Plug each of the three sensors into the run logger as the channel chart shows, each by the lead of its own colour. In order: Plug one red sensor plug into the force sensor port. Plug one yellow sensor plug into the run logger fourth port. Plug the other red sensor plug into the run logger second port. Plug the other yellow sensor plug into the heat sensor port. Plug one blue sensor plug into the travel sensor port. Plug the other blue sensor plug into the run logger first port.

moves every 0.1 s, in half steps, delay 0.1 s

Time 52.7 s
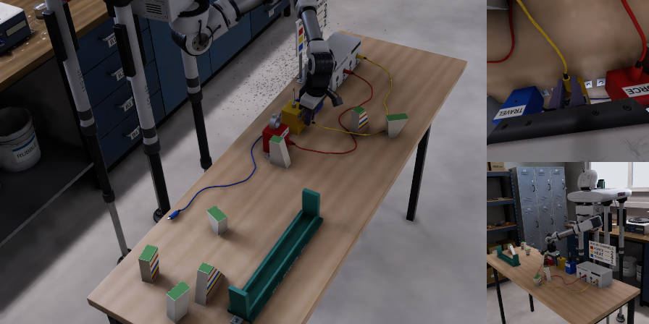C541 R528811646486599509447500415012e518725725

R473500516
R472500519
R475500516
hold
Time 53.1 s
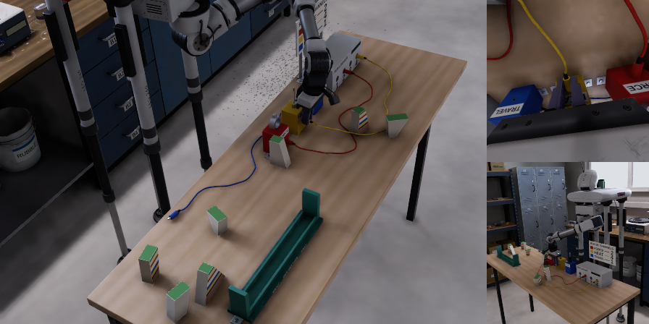C541 R527811647487599508447500415012e516724727

hold
R473500516
hold
R479500512
R487500507
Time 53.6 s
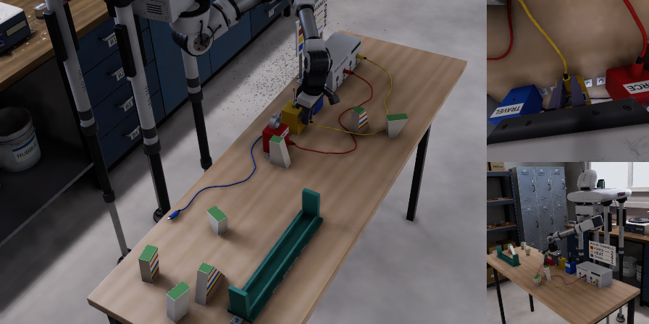C541 R527811647488599508447500415012e516724727

R492500505
R498500500
R500500500
hold
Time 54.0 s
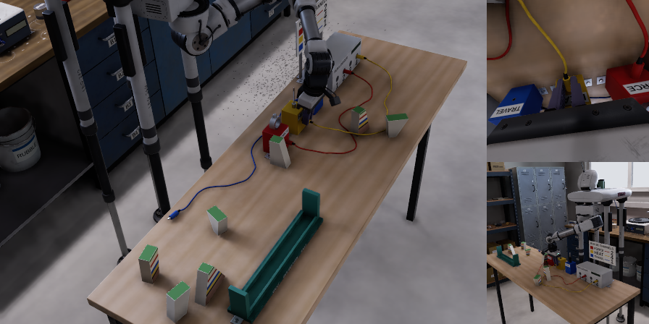C541 R527811647485598510447500415012e517725725

hold
R500500500500500500518
hold
R500500500
hold
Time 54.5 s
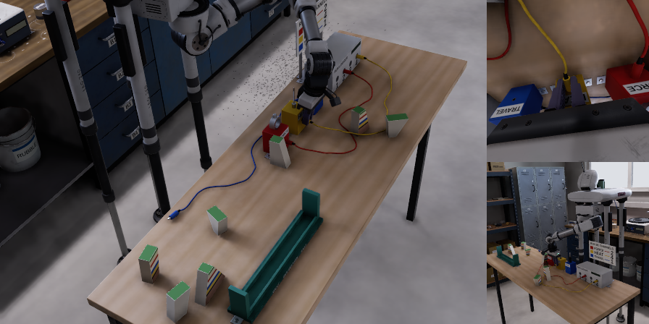C541 R527811647485598510447500415019e518725725

hold
hold
R500496500
R502490498
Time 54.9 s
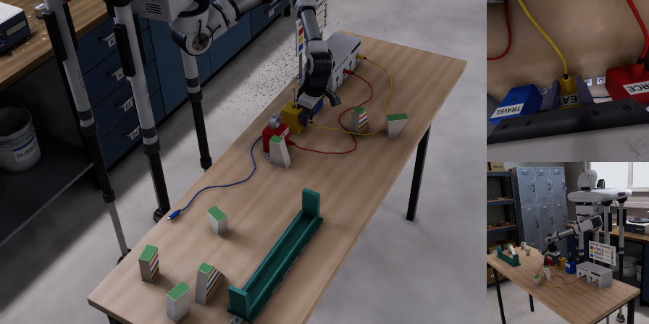C541 R527811647485598510447500415030e518725725

R508476497500504500500
R516456497498512500500
R522438500494526499497
R527428508492546497500
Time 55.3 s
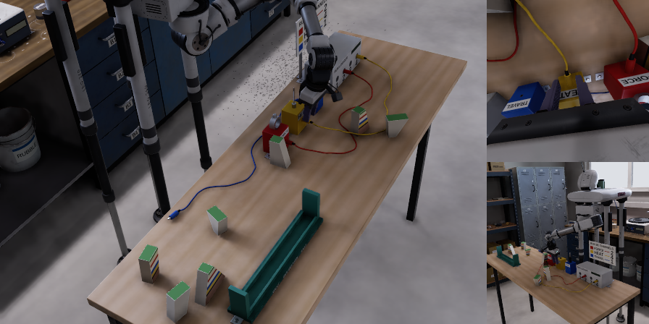C541 R530802646486599509439499421030e516722726

R526430520490562497500
R523436528490576495500
R511448537490582495500
R496462545492584495500
